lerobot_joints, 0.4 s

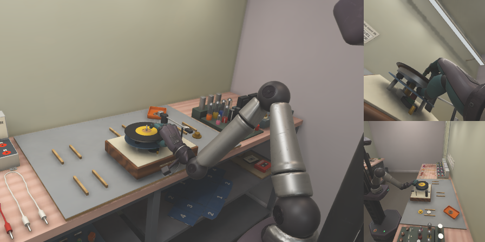R joints 32 47 43 121 -10 -84 -35, 636 52 146, 95 -4 -31, 32 12 94, 24, tips 16 19 124, 15 70 125, 6 44 70, -10 41 62, -22 40 56. Torso joints 592. Base. Camera -115 644 637, 65 -64 -41, -66 -74 11
{"j1.pos": 31.7, "j2.pos": 46.6, "j3.pos": 43.5, "j4.pos": 120.7, "j5.pos": -10.0, "j6.pos": -84.0, "j7.pos": -35.0, "grip.pos": 24, "thumb_x.pos": 15.7, "thumb_y.pos": 18.7, "thumb_z.pos": 124.5, "index_x.pos": 15.0, "index_y.pos": 70.1, "index_z.pos": 125.1, "middle_x.pos": 6.3, "middle_y.pos": 44.3, "middle_z.pos": 69.5, "ring_x.pos": -10.0, "ring_y.pos": 40.8, "ring_z.pos": 61.8, "little_x.pos": -21.5, "little_y.pos": 39.6, "little_z.pos": 56.0, "t1.pos": 592.0, "forward.pos": 0.0, "left.pos": 0.0, "turn_left.pos": 0.0}

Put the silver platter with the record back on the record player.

{"j1.pos": 33.0, "j2.pos": 43.9, "j3.pos": 45.4, "j4.pos": 123.2, "j5.pos": -6.4, "j6.pos": -81.3, "j7.pos": -35.1, "grip.pos": 28, "thumb_x.pos": 14.5, "thumb_y.pos": 14.9, "thumb_z.pos": 124.8, "index_x.pos": 15.0, "index_y.pos": 69.4, "index_z.pos": 125.2, "middle_x.pos": 6.3, "middle_y.pos": 43.2, "middle_z.pos": 73.6, "ring_x.pos": -10.0, "ring_y.pos": 39.8, "ring_z.pos": 64.8, "little_x.pos": -21.5, "little_y.pos": 39.6, "little_z.pos": 58.0, "t1.pos": 591.7, "forward.pos": 0.0, "left.pos": 0.0, "turn_left.pos": 0.0}
